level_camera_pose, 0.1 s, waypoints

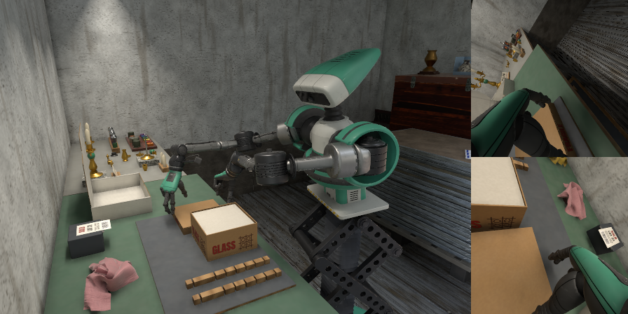R -253 568 1205, 11 97 22, -42 25 -88, 96, tips 15 -10 124, 24 103 125, 6 103 125, -10 40 66, -21 40 59. L -63 572 1262, -23 97 -12, 41 -2 -91, 95, tips 15 9 124, 24 -102 126, 6 -102 125, -10 -40 66, -21 -39 60. Base. Camera 651, -1 29 96, 100 2 0
R437642551511597522458525412096t500500500i500500500m500500500r500500500l500500500 L484643566477597488541498409095t500500500i500500500m500500500r500500500l500500500 B500500500

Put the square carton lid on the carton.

Ri500500501l499500499 L484645566476597489535498406095m500499500l500499499 B501500500
